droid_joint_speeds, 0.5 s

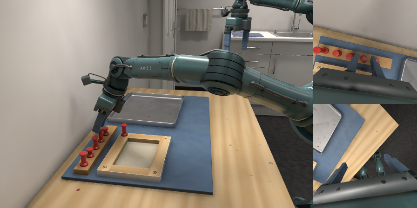R joints 141 -3 -126 52 -30 99 -137, 476 -2 265, 0 0 -100, 0 -100 0, 110. L joints -45 127 26 61 110 -61 35, 558 592 81, 33 26 -91, 64 -77 0, 34. Torso joints 253. Base. Camera -144 966 457, 70 -61 -36, -66 -75 0

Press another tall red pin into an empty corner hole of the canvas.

[0.00, 0.00, 0.00, 0.00, 0.00, 0.00, 0.00, 0.00, -0.09, -0.03, -0.02, 0.06, -0.04, 0.13, 0.06, 0.69, 0.000, 0.000, 0.000, 0.000]
